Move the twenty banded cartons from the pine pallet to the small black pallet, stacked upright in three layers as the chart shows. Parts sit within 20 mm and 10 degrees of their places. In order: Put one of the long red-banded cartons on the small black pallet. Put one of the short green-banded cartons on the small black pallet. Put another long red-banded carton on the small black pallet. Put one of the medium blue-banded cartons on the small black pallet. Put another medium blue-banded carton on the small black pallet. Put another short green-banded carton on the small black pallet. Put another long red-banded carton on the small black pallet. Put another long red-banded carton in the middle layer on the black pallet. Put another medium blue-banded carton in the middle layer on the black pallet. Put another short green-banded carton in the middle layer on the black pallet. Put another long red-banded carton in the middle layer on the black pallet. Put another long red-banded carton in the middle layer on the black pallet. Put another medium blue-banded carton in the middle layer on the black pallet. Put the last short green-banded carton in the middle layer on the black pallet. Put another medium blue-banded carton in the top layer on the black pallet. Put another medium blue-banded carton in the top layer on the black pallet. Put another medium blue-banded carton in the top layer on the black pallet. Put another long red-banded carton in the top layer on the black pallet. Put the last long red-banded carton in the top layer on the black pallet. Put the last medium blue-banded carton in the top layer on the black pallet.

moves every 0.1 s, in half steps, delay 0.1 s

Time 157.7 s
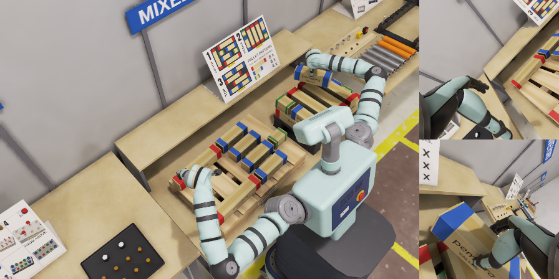C553 R612838609500600500555500584050t512508605i517571605m504571606e653786536 L455794419500600500567500426081t513510603i518411604m503410605e486783337

R592490558501530498500e486504506
R591494556503528499500
R585500549503524499500
R576508540503520499500
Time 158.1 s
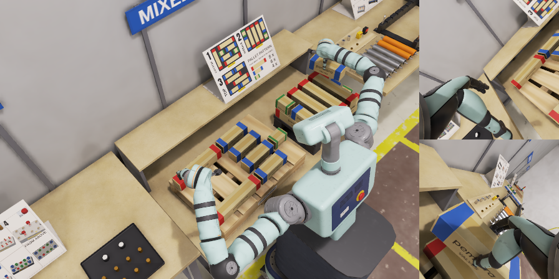C553 R633838621500600499571501570050t512508605i517571605m504572606e651788538 L455794419500600500567500426081t513510603i518411604m503410605e486784337

R552516526503514499500
R528520511
R510512503503502499500
R501500498
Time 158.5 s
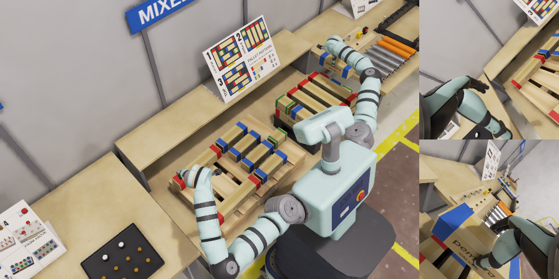C553 R641842625500600500576500565050t512508605i517571605m504572606e650791539 L455794420500600500567500426081t513510603i518411604m503410605e486784337

hold
hold
hold
hold
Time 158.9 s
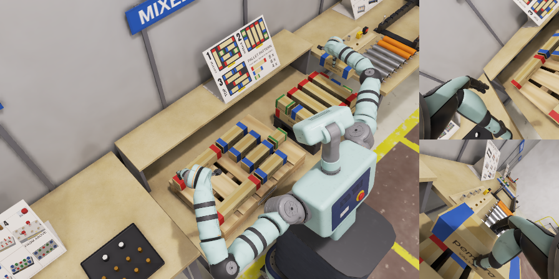C553 R641842625500600501576499565050t512508605i517571605m504572606e650791539 L455794419500600500567500426081t513510603i518411604m503410605e486784337

R498494495
R496494494t505542487m500483496
hold
hold
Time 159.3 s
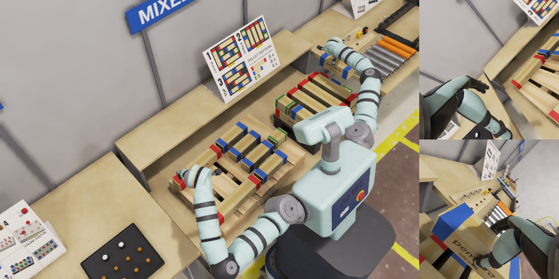C553 R640842625500600501576499565050t512508605i517571605m504571605e650791539 L455794419500600500567500426081t513510603i518411604m503410605e486784337

R500508496499502502500
R500524496499504502500
R502544496
R501560498
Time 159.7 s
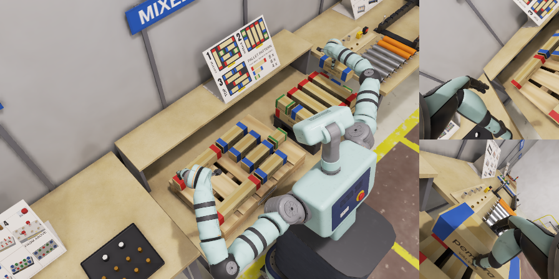C553 R640851625500600500577500564050t513508605i517571605m504571605e649793539 L455794419500600500567500426081t513510603i518411604m503410605e486784337

R501566498
R500560496
R500542496500500500500
R500524496
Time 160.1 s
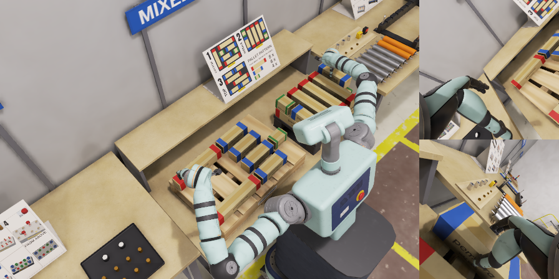C553 R640864625499600500577501564050t513508605i517571605m504571605e647799541 L455794420500600500567500426081t513510603i518411604m503410605e486784337

R502508496
R502498496
hold
hold
Rt501523497i500485499m500491499
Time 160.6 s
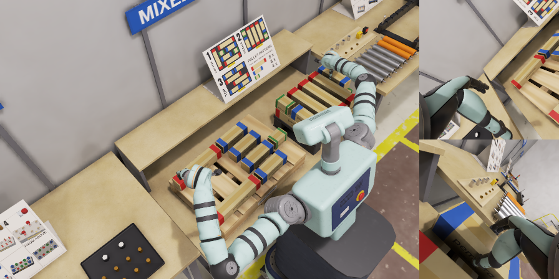C553 R640865625499600500577501564051t513507605i517571606m504572606e647800541 L455794419500600500567500426081t513510603i518411604m503410605e486784337

Rt500501500i500500501m500499500
R499494497t500499500i500501500m500501500
Rt500499500i500501500m500501500
R501492498t500499500i500501500m500502500
R501488498t500498500i500502500m500502500
R502478496t500491499i500508500m500508500
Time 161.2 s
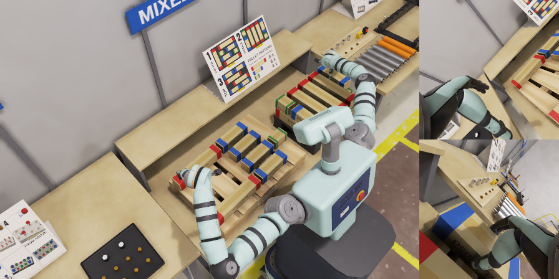C553 R640864625499600500577500564057t513504605i517574606m504574606e647800541 L455794419500600500567500426081t513510603i518411604m503410605e486784337

R498470495t500492499
R486458482500496500500t500496499i500504499m500504499
R472450466500488500500t500501500i500499500m500499500e527458486
R453460446500480500500i500497500
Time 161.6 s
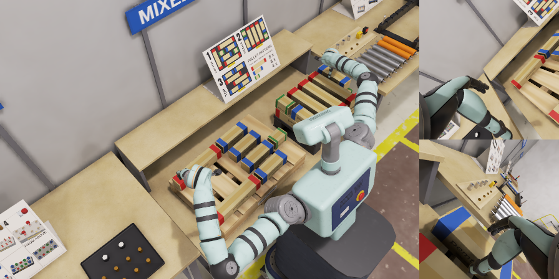C553 R637856621500600500574500567069t513498604i517580605m504580605e651794539 L455794420500600500567500426081t513510603i518411604m503410605e486783337

R436476426499472502500t500502500m500498500
R429490418497466501500
R429496423498462499500t500501500
R431500426499462502500
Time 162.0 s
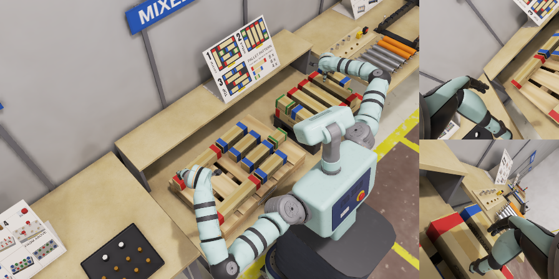C553 R622853606500600501555499583065t513500604i517578606m504578605e660788534 L455794419500600500567500426081t513510603i518411604m503410605e486783337

R435502428497462501500
R440500431497462501500
R441500433499462502500
R442500436499462502500
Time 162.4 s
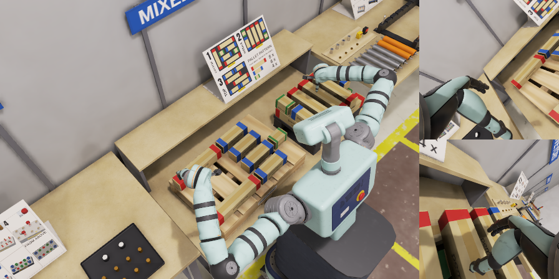C553 R608853591500600501529499596065t513500604i517578606m504578605e663786531 L455794419500600500567500426081t513510603i518411604m503410605e486783337

R442500436497462501500
R442500436497462501500
R444502437498462499500
R444502437500462500500
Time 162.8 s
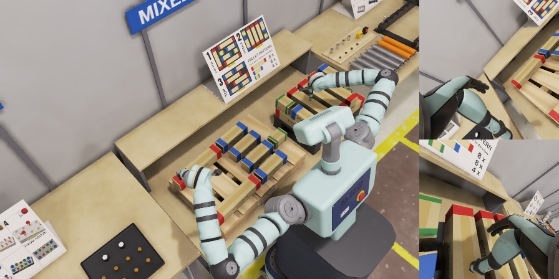C553 R596854579500600500504500600065t513500604i517578606m504578605e662786532 L455794419500600500567500426081t513510603i518411604m503410605e486783337

R444500437499462502500
R444500437497462501500e480500510
R442500436497462501500
R440500432499462502500
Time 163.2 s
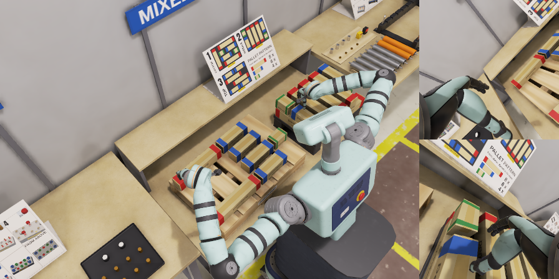C553 R581855564500600500472500596065t513500604i517578606m504578605e659787534 L455794419500600500567500426081t513510603i518411604m503410605e486783337

R439500430500462500500
R435502428500462500500
R431504426499464502500
R432514424499466502500
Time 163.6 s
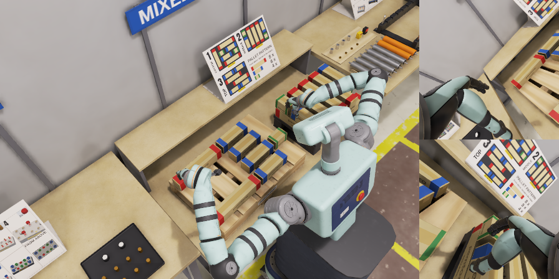C553 R568855551500600500448500586065t513500604i517578606m504578605e650790538 L455794419500600500567500426081t513510603i518411604m503410605e486783337

R436526426500468500500
R449542441500476500500e437534520
R466552461499486502500
R482546478499494502500
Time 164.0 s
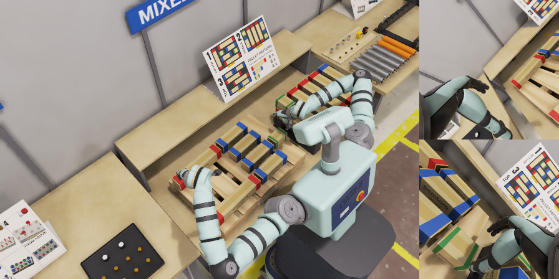C553 R554865536501600501431500573065t513500604i517578606m504578605e637797543 L455794419500600500567500426081t513510603i518411604m503410605e486783337

R496536489
R502520496
hold
hold
